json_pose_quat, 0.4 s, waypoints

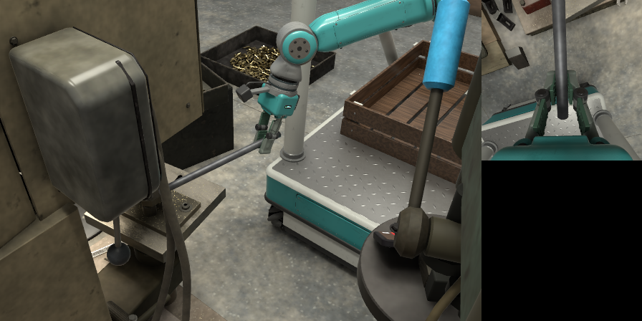R 550 -178 460, 34 -8 -94, -28 -96 -2, 14. Camera 1237 354 1116, -59 -51 -63, -65 76 -1
{"arm": {"position": [0.550, -0.178, 0.460], "rotation": [0.017, 0.974, -0.141, 0.175], "gripper": 0.014}}

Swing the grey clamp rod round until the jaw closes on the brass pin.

{"arm": {"position": [0.540, -0.243, 0.460], "rotation": [0.004, 0.984, -0.036, 0.174], "gripper": 0.000}}
